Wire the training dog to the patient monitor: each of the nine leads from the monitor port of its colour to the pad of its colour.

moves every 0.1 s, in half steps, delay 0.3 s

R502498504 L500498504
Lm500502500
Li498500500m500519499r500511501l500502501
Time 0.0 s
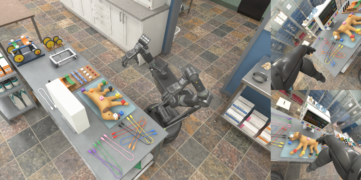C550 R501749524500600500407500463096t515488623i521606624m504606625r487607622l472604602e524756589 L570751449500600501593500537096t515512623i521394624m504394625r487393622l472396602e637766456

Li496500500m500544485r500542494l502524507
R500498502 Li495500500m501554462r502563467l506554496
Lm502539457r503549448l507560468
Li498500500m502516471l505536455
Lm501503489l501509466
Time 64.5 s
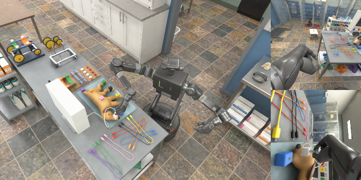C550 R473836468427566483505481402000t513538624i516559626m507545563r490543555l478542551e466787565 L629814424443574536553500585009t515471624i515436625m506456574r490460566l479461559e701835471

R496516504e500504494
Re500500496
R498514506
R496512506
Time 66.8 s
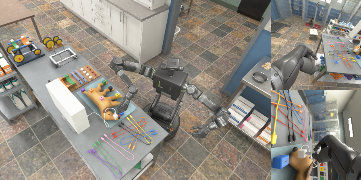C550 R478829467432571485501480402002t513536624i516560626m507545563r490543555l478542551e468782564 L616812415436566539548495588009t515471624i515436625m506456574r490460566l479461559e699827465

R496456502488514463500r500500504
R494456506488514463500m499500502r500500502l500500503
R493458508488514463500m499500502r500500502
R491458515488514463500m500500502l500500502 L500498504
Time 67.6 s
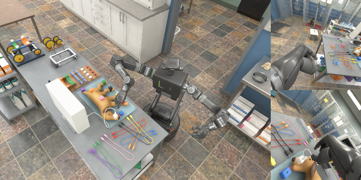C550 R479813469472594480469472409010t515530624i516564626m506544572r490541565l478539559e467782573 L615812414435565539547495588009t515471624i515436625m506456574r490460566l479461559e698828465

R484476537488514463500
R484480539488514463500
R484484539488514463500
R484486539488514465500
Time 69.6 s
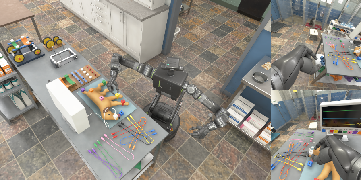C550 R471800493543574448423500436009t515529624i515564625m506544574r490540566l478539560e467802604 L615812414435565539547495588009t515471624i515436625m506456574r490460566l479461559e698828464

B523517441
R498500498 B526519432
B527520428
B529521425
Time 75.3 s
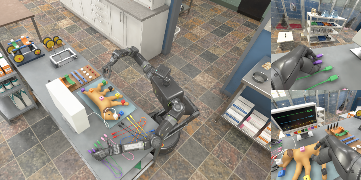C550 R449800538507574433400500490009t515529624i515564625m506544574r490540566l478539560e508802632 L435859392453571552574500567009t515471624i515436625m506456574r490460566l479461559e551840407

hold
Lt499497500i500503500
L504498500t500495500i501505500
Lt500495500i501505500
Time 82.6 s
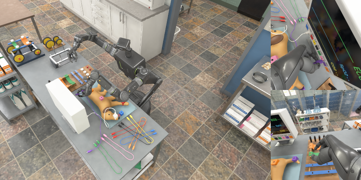C550 R366800587526574438408500461009t515529624i515564625m506544574r490540566l478539560e394802694 L395807492415553505469443576002t516465624i516442625m507455562r490457556l478458551e485818498

R502498502 L466552568520472501500e468496526
L463564550520472501500e460518535
L459568523518474503500e466528534
L464568496516478503500
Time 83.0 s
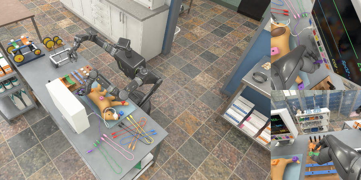C550 R366800587526574438408500461009t515529624i515564625m506544574r490540566l478539560e394802694 L392811499415552501462437568002t516465624i516442625m507455562r490457556l478458551e484817499

L473552482510486501500
L483536481
L491518487
L495510490
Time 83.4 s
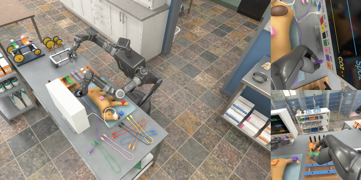C550 R366800587526574438408500461009t515529624i515564625m506544574r490540566l478539560e394802694 L384823503415552493453430554002t516465624i516442625m507455562r490457556l478458551e477821505

hold
hold
hold
L496500496500496502500
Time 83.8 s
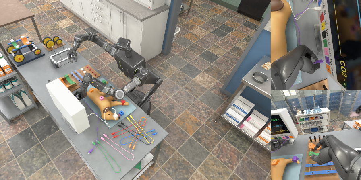C550 R366800587526574438408500461009t515529624i515564625m506544574r490540566l478539560e394802694 L381829500415552492452429552002t516465624i516442625m507455562r490457556l478458551e476823506

L488502493498494502500
L485502491
L489498491500498500500
L495498490
L495496492
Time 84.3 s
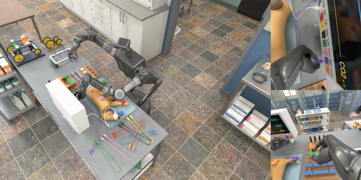C550 R366800587526574438408500461009t515529624i515564625m506544574r490540566l478539560e394802694 L380830499415551490451429551002t516465624i516442625m507455562r490457556l478458551e476823507

L493498492
L492496493t502489497i502512496
Lt503486496i503515495
Lt504484495i503517494
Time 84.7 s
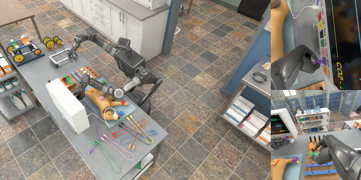C550 R366800587526574438408500461009t515529624i515564625m506544574r490540566l478539560e394802694 L378830497415552489451429551002t515465624i516442625m507455562r490457556l478458551e474822508

Lt504482493i503519492
Lt504480492i503522490
Lt504477491i504524489
Lt504478491i503524489
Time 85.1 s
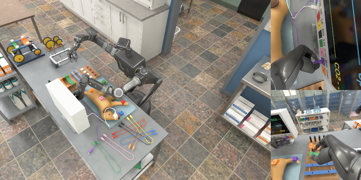C550 R366800587526574438408500461009t515529624i515564625m506544574r490540566l478539560e394802694 L377830496415552489451429551001t515464624i517442625m507455562r490457556l478458551e474822509

Lt503477491
Li502525489
hold
Lt504479491i504523490
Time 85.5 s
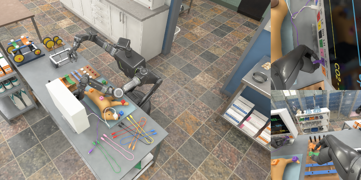C550 R366800587526574438408500461009t515529624i515564625m506544574r490540566l478539560e394802694 L377830496415552489450429550000t514464624i519442625m507455562r490457556l478458551e474822509

Lt503486495i503515494
Lt502490497i502512496
Lt502488496i502513495
Lt502485495i502516494
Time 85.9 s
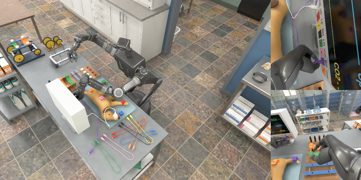C550 R366800587526574438408500461009t515529624i515564625m506544574r490540566l478539560e394802694 L376830496415551489451429551000t514464624i516442625m507455562r490457556l478458551e474821509

Lt502489497i502512496
L502498500
L500498498
L498498496
Lt502486496i502514495
Lt503484494i503517493
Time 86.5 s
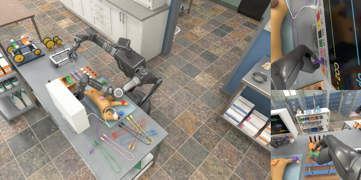C550 R366800587526574438408500461009t515529624i515564625m506544574r490540566l478539560e394802694 L376830496415551489451429551001t514465624i516442626m507455562r490457556l478458551e474821509

Lt504481493i504519492
Lt504479492i504522491
Lt504478491i503524489
Lt504477490i502526488
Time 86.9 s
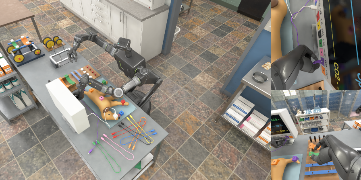C550 R366800587526574438408500461009t515529624i515564625m506544574r490540566l478539560e394802694 L376830496415552489451429551001t513464624i516442625m507455562r490457556l478458551e473821509

Lt505477490
Lt506476490i504527487
L496496498t506475489i504528486
L492496497
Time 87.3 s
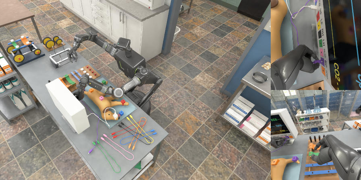C550 R366800587526574438408500461009t515529624i515564625m506544574r490540566l478539560e394802694 L376830496415552489451429551000t513463624i518442626m507455562r490457556l478458551e473821509

L490496495i505527487
L488496493
L485496491
L485496491
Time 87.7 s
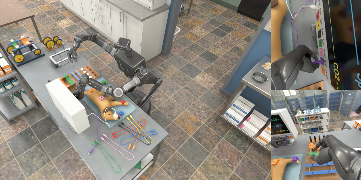C550 R366800587526574438408500461009t515529624i515564625m506544574r490540566l478539560e394802694 L376830496415552489450429551000t513463624i516442625m507455562r490457556l478458551e473821510

L486496493
L486496495t506476489i505529486
L488498497
L488500497
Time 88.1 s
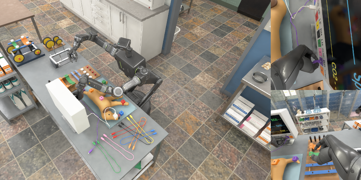C550 R366800587526574438408500461009t515529624i515564625m506544574r490540566l478539560e394802694 L375829495415552489450429550000t512462623i516441626m507455562r490457556l478458551e472820511

L490502497
L492502495
L492500493
L492498493
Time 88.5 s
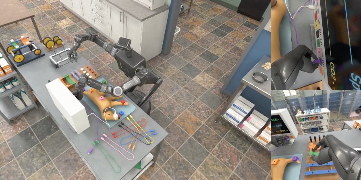C550 R366800587526574438408500461009t515529624i515564625m506544574r490540566l478539560e394802694 L374829495415552489450430550000t511461623i516440626m507455562r490457556l478458551e471819511

L492498495
L492500497
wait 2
L498498498
L502498500
L504498502
L504496502
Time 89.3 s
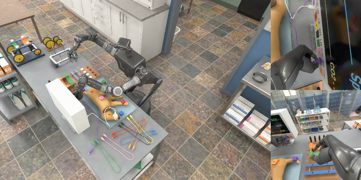C550 R366800587526574438408500461009t515529624i515564625m506544574r490540566l478539560e394802694 L374829495415552489450429550000t511461623i516440626m507455562r490457556l478458551e472819511

L504496502
hold
hold
R491514485502514500500 Lt502487496i502515495
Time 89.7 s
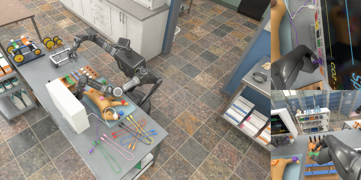C550 R366800587526574438408500461009t515529624i515564625m506544574r490540566l478539560e394802694 L375829495415552489450429551000t512462623i516440626m507455562r490457556l478458551e472820510

R476534467506528500500 L508492501t499500500i500501500
R469546458508536497500 L535470508496504500500t500501500i500499500
R471542460506534498500 L563444518492510499500t500501500i500499500e534490462
R484526475504522500500 L574424527486520499500t500502500i500500499
R495508490502510502500 L568424532482528497500t501506501i499497500m500500502r500501502l500501501
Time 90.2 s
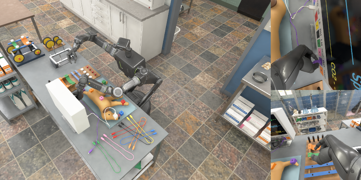C550 R363803584521575437405501469009t515529624i515564625m506544574r490540566l478539560e393801692 L375829495415552489451429551001t512463623i515439626m507455562r490457556l478458551e473820510

L568428528478534495500t502506501m500501507r500502506l501502505
L575438519476534494500t502505501i500498500m500501505r500502504l500501504e557462454
L584452501476534494500t502503500m500501507r500503504l500501503e575466445
L593462484478534495500m500500505r500502504l500500502e585480444
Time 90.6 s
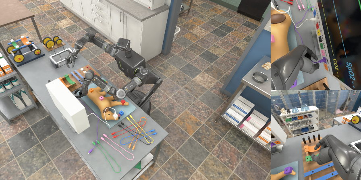C550 R358809578512577437401503485010t515529624i515564625m506544574r490540566l478539560e390799687 L387816500414551495457435562004t512465623i515437626m507455563r490457556l478459551e479818502

L598474474478534495500m499500505
L596480468478534495500l501500502
L596486464476534496500r500500502l500500502
L594488462478534495500m500500501l500500502
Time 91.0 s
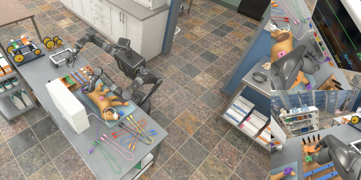C550 R358810579511577437401502485010t515529624i515564625m506544574r490540566l478539560e390798687 L403806502416554506472448581009t515470624i515435626m507457571r490461562l478460556e493812492

L596490460476534494500r500499501
L594492460478534495500l501501501e617512478
L594492460478534495500
L594492460478534495500
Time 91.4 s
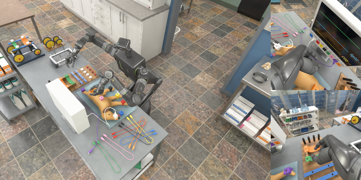C550 R358810578511577437401502485010t515529624i515564625m506544574r490540566l478539560e390798687 L422803495420558516491463592010t515471624i515435626m506457574r490461565l478460558e513815484

L594490462476534496500
L594490460476534496500
L594490462476534496500
L592492462478532495500
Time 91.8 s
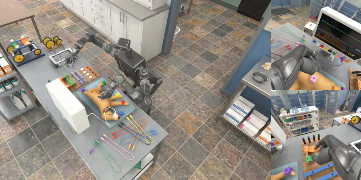C550 R358810578511577437401502485010t515529624i515564625m506544574r490540566l478539560e390799687 L441802488427564524513478597010t515471624i515435626m506457574r490460566l479461559e536817481

L578492469480528495500
L561492476484522497500
L537494486490514499500
L521498491494508498500
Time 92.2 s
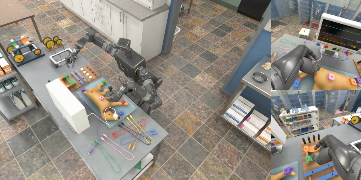C550 R358809578511577437401502485010t515529624i515564625m506544574r490540566l478539560e390799687 L459801480435570529535493594010t515471624i515435626m506457574r490460566l479461559e558819485

hold
L504498500
hold
hold
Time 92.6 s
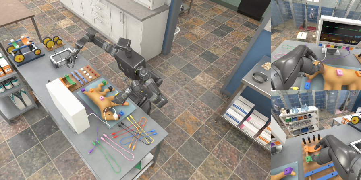C550 R358809578511577437401502485010t515529624i515564625m506544574r490540566l478539560e390798686 L469800476440574530545500589010t515471624i515435626m506457574r490460566l479461559e568818488

B500503501
B501512504
B502524508
B503536512
B503547516
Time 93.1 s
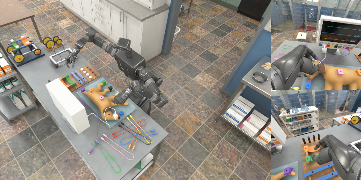C550 R358810578511577437401502485010t515529624i515564625m506544574r490540566l478539560e390798686 L469800476440574530545500589010t515471624i515435626m506457574r490460566l479461559e568818488

B503555519
B503561521
B504564521
B504563521
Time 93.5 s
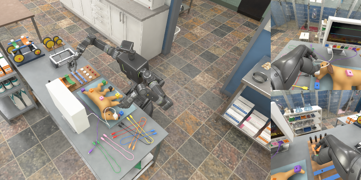C550 R368810562514577437402502482010t515529624i515564625m506544574r490540566l478539560e396798671 L482800464439574528542500591010t515471624i515435626m506457574r490460566l479461559e582818480

B504560520
B503554519
B503545515
B502536512
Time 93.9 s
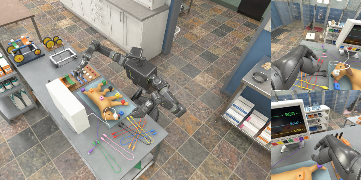C550 R390809533517577439403502476010t515529624i515564625m506544574r490540566l478539560e410798644 L510800442437574524536500593010t515471624i515435626m506457574r490460566l479461559e607818464

B502523508
B501510504
B501506502
B503514505
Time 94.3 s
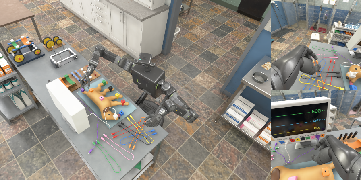C550 R408809511520577440404502471010t515529624i515564625m506544574r490540566l478539560e422799623 L532800426436574521532500595010t515471624i515435626m506457574r490460566l479461559e627818453

B506528510
B509541514
B511551517
B513558520
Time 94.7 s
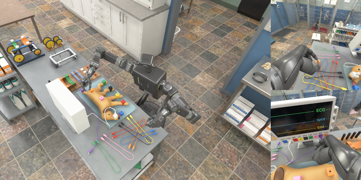C550 R409810508521576439405503470010t515529624i515564625m506544574r490540566l478539560e425799618 L535799424437575520531501595010t515471624i515435626m506457574r490460566l479461559e632818450

B513561521
B513562521
B513560520
B512557520
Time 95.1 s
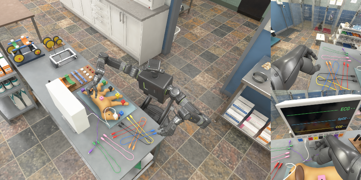C550 R428809483524577441406502465010t515529624i515564625m506544574r490540566l478539560e436798595 L557800405435574517526500597010t515471624i515435626m506457574r490460566l479461559e652818438

B511549517
B509540514
B506529510
B503516506
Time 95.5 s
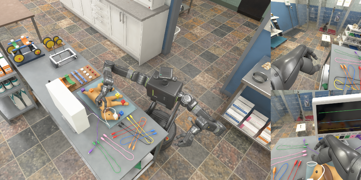C550 R451809455527577442409502460010t515529624i515564625m506544574r490540566l478539560e452798568 L584800385434574513520500598010t515471624i515435626m506457574r490460566l479461559e676818424

hold
hold
hold
hold
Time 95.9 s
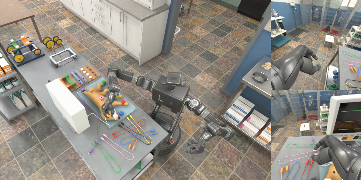C550 R463809441529577444410502457010t515529624i515564625m506544574r490540566l478539560e461799555 L599801376434574511517500599010t515471624i515435626m506457574r490460566l479461559e689818417

hold
hold
hold
hold
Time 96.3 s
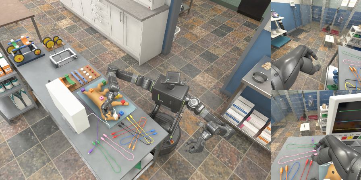C550 R462810442529577443410502457010t515529624i515564625m506544574r490540566l478539560e460798554 L598800377434574511517500599010t515471624i515435626m506457574r490460566l479461559e689818418

R491518483502514500500
R483536461506530500500
R479550447508538499500
R479548447508538501500
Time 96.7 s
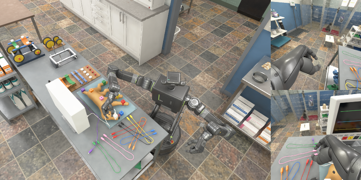C550 R463809442529577443410502457010t515529624i515564625m506544574r490540566l478539560e460798554 L598800376434574511517500599010t515471624i515435626m506457574r490460566l479461559e689818418

R477548451508538501500
R479546451506538502500
R477546449506540502500
R477546449508540501500e512484405
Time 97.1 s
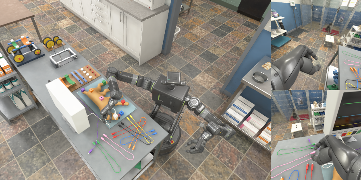C550 R458818432517580442403504478010t515529624i515564625m506544574r490540566l478539560e459795542 L598800376434574511517500599010t515471624i515435626m506457574r490460566l479461559e689818418

R475546450508538499500e518484405
R473544448508538499500
R471542450506538502500
R469542450506538502500
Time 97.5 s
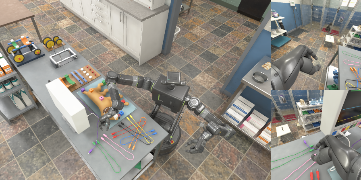C550 R453828422501583444400504505010t515529624i515564625m506544574r490540566l478539560e460791525 L598800376434574511517500599010t515471624i515435626m506457574r490460566l479461559e689818418

R465538448508538501500
R459534449508538499500
R457532451508538499500
R455532455506536502500
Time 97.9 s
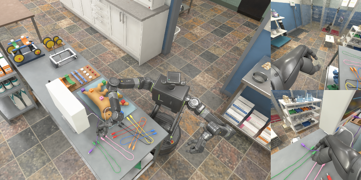C550 R446838412486585450405503531010t515529624i515564625m506544574r490540566l478539560e465791506 L598800376434574511517500599010t515471624i515435626m506457574r490460566l479461559e689818418

R464532466504522502500
R473532478
R481524489498502500500
R490514497
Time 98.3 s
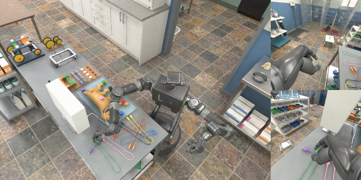C550 R437845401475588460416501554010t515529624i515564625m506544574r490540566l478539560e476797485 L598800376434574511517500599010t515471624i515435626m506457574r490460566l479461559e690818418

hold
R500500502
hold
hold
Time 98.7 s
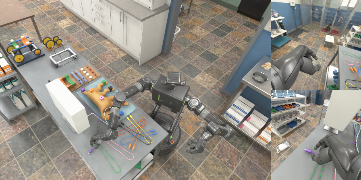C550 R433850398473588462419500558010t515529624i515564625m506544574r490540566l478539560e480802479 L598800376434574511517500599010t515471624i515435626m506457574r490460566l479461559e690818418

hold
R482514493491504509500
R465530486481506515500
R469542486481506515500
R482536493487504509500
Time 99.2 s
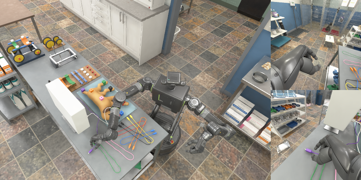C550 R433851398473588461418500558010t515529624i515564625m506544574r490540566l478539560e480802479 L599800376434574511517500599010t515471624i515435626m506457574r490460566l479461559e690818418

R494526500
R498514504
hold
hold
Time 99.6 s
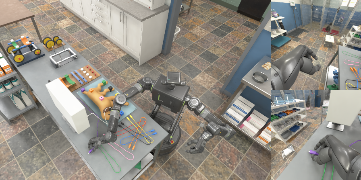C550 R428858394464581454421500561010t515529624i515564625m506544574r490540566l478539560e480807478 L598800376434574511517500599010t515471624i515435626m506457574r490460566l479461559e690818418

R498500502
hold
Rt500506499i501494499m500500499r500500499l501500499
Rt501514496i502487496m500500497r500500497l501500497
Rt502522492i504480492m500500497
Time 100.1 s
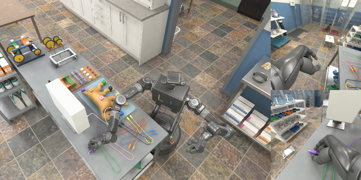C550 R428859394464580453421500561009t516530624i515564625m506544574r490540566l478539560e480808478 L599800376434574511517500599010t515471624i515435626m506457574r490460566l479461559e690818418

R500496504t501517494i503484494m500500497r500500497l501500497
Rt500512496i501488496m500500497r500500497
Rm500500497r500500497l500500498
Rt500505498i500494498m500500497r500500497l500500498
